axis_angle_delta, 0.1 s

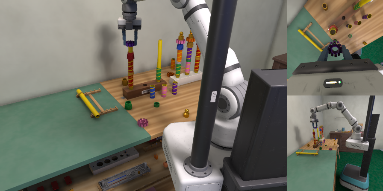R 621 294 1119, -1 -1 -100, -18 -98 1, 44. Base. Camera -639 410 1547, 85 -13 -50, -14 -99 1

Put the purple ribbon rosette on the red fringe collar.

position: 1.0 0.1 -0.3; rotation: 0.87 -0.34 0.37 0.7; gripper: 4.3
